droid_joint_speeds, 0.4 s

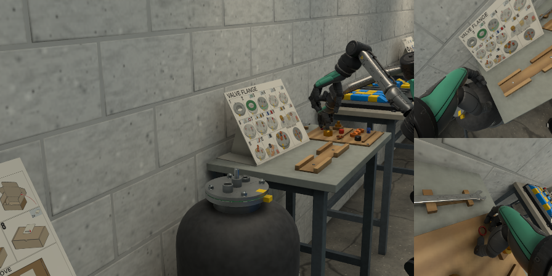R joints 99 11 -120 55 -110 64 -86, 684 -131 -3, 0 0 -100, 79 -61 0, 22, tips 17 21 106, 17 72 107, 6 43 74, -9 40 65, -21 39 60. L joints 136 114 -97 137 81 -91 31, 339 399 231, 0 -1 -100, -99 -17 1, 44, tips 15 -17 125, 24 -76 125, 6 -77 125, -10 -40 66, -22 -39 60. Torso joints 251. Base. Camera -536 1810 567, 70 -67 -26, -70 -71 -3

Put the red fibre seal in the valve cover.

[0.00, 0.00, 0.00, -0.01, 0.00, 0.00, 0.00, 0.83, 0.000, 0.012, 0.003, -0.001, -0.009, 0.002, 0.000, 0.000, 0.000, 0.000, 0.000, 0.000, 0.000, 0.000, 0.000, 0.00, 0.00, 0.00, 0.00, 0.00, 0.00, 0.00, 0.54, 0.000, 0.000, 0.000, 0.000, 0.000, 0.000, 0.000, 0.000, 0.000, 0.000, 0.000, 0.000, 0.000, 0.000, 0.000, 0.000, 0.000, 0.000, 0.000]
